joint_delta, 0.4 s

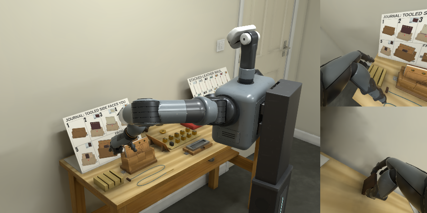R joints 48 17 -43 30 -9 -41 76, 782 -289 50, 20 -19 -96, 88 -41 26, 29, tips 16 14 124, 26 75 125, 6 45 63, -14 43 56. L joints 81 87 -99 117 -127 44 -70, 531 234 188, 13 -37 -92, -83 -54 10, 71, tips 17 13 122, 29 -105 124, 6 -44 75, -13 -41 66. Torso joints 720. Base. Camera -459 1385 1058, 51 -76 -39, -83 -56 1

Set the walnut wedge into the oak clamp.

R483517514555502471483485t506528494i498474492m500500500r500500500 L500500500501500501501491t500490502i500504501m500500500r500500500 B500500500
